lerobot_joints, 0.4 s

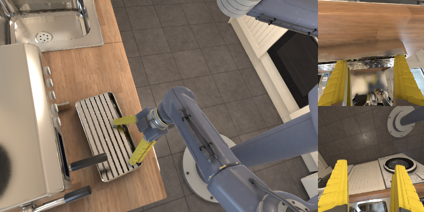R joints 92 -5 74 118 34 129 19, 374 -550 1144, 0 0 -100, 0 100 0, 110. L joints 95 15 -119 89 -151 89 -91, 736 119 958, 56 31 -77, -48 88 0, 110. Camera 741 292 1643, -14 -42 -90, -98 -6 18
{"right_j1.pos": 92.3, "right_j2.pos": -4.9, "right_j3.pos": 74.4, "right_j4.pos": 118.0, "right_j5.pos": 34.2, "right_j6.pos": 128.9, "right_j7.pos": 19.2, "right_grip.pos": 100, "left_j1.pos": 95.2, "left_j2.pos": 15.2, "left_j3.pos": -119.3, "left_j4.pos": 89.3, "left_j5.pos": -151.1, "left_j6.pos": 89.2, "left_j7.pos": -90.6, "left_grip.pos": 100}

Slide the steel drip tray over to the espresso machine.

{"right_j1.pos": 92.2, "right_j2.pos": -4.9, "right_j3.pos": 74.4, "right_j4.pos": 117.9, "right_j5.pos": 34.2, "right_j6.pos": 128.9, "right_j7.pos": 19.4, "right_grip.pos": 100, "left_j1.pos": 93.7, "left_j2.pos": 14.9, "left_j3.pos": -119.2, "left_j4.pos": 83.8, "left_j5.pos": -150.0, "left_j6.pos": 85.5, "left_j7.pos": -93.4, "left_grip.pos": 100}
